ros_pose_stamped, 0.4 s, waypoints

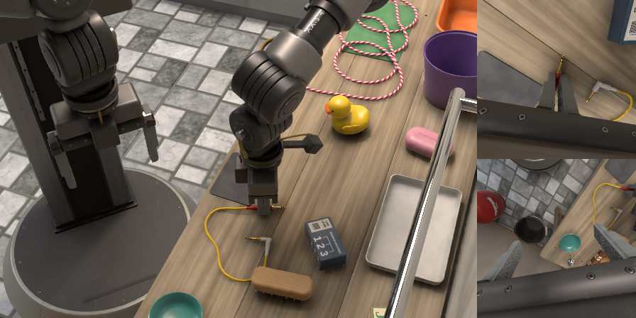R 455 47 231, 0 0 -100, 0 100 0, 110. L 454 278 16, 0 0 -100, 92 -39 -1, 6. Camera 1114 6 921, -64 22 -74, 38 92 -5
right_pose: {position: {x: 0.4551, y: 0.0465, z: 0.2310}, orientation: {x: 0.000, y: -1.000, z: 0.000, w: 0.000}}
right_gripper: {position: 0.1100}
left_pose: {position: {x: 0.4539, y: 0.2784, z: 0.0161}, orientation: {x: -0.834, y: -0.552, z: 0.001, w: 0.003}}
left_gripper: {position: 0.0064}

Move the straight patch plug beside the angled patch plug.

right_pose: {position: {x: 0.4547, y: 0.0469, z: 0.2312}, orientation: {x: 0.000, y: -1.000, z: 0.000, w: 0.000}}
left_pose: {position: {x: 0.4538, y: 0.2786, z: 0.0123}, orientation: {x: -0.834, y: -0.552, z: 0.001, w: 0.003}}
left_gripper: {position: 0.0324}
